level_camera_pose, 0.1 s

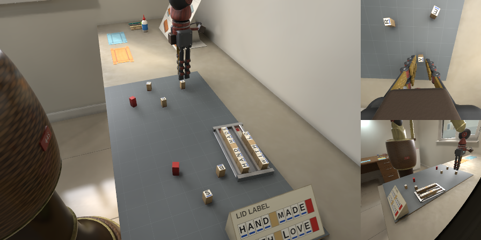R -1 437 811, 0 100 0, -39 0 92, 28. Camera 522, -1 65 76, 100 2 0
R500609453500600500461500592028

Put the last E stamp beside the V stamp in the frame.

R500611453500600500462500592028
